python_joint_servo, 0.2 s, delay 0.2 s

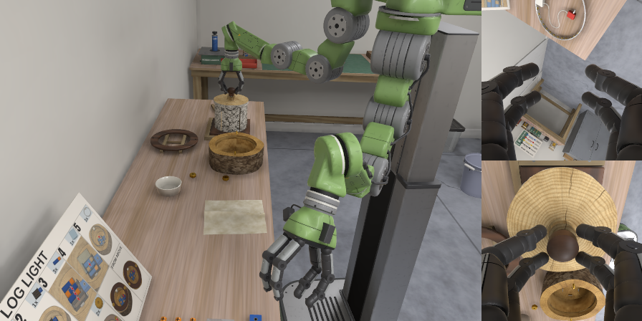R joints 50 22 60 22 133 130 -92, 425 -612 204, 0 0 -100, -100 9 0, 31, tips 19 -24 146, 18 24 146, -18 24 146, -18 -24 147. L joints 53 -5 45 88 144 113 106, 405 619 252, 36 47 -81, -87 -14 -47, 51, tips 18 33 147, 18 -33 147, -18 -33 147, -18 33 147. Torso joints 831. Base. Camera 550 1101 779, -9 -87 -48, -100 9 3
right.servo_j([0.878, 0.376, 1.048, 0.380, 2.320, 2.270, -1.611])
right.gripper.move(0.031)
right.move_thumb(0.019, -0.024, 0.146)
right.move_index(0.018, 0.024, 0.146)
right.move_middle(-0.018, 0.024, 0.146)
right.move_ring(-0.018, -0.024, 0.147)
left.servo_j([0.921, -0.086, 0.794, 1.532, 2.506, 1.965, 1.849])
left.gripper.move(0.051)
left.move_thumb(0.018, 0.033, 0.147)
left.move_index(0.018, -0.033, 0.147)
left.move_middle(-0.018, -0.033, 0.147)
left.move_ring(-0.018, 0.033, 0.147)
torso.move(0.831)
base.move(0.000, 0.000, 0.000)

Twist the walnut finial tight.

right.servo_j([0.881, 0.374, 1.132, 0.273, 2.352, 2.224, -2.418])
right.gripper.move(0.032)
left.servo_j([0.921, -0.082, 0.809, 1.528, 2.495, 1.987, 1.838])
torso.move(0.824)
